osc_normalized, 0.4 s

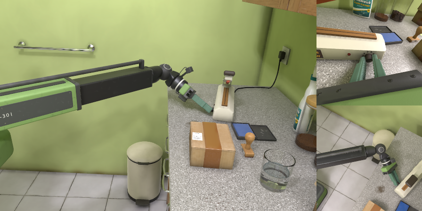R 851 458 465, 77 -41 -48, -23 -89 39, 19. Camera 639 -584 940, -1 91 -41, 100 2 4

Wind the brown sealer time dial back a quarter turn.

[0.000, -0.006, 0.002, -0.057, 0.035, -0.008, 0.45]
